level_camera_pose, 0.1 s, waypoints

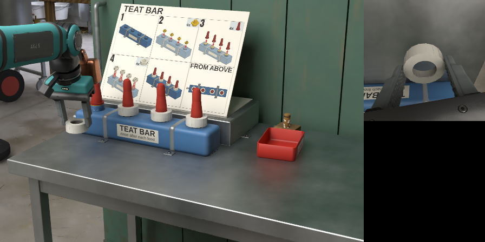R -272 485 1422, 6 97 23, -97 0 25, 55. Camera 583, 0 32 95, 100 1 0
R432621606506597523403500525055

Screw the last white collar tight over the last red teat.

R434607613490597522409500459048
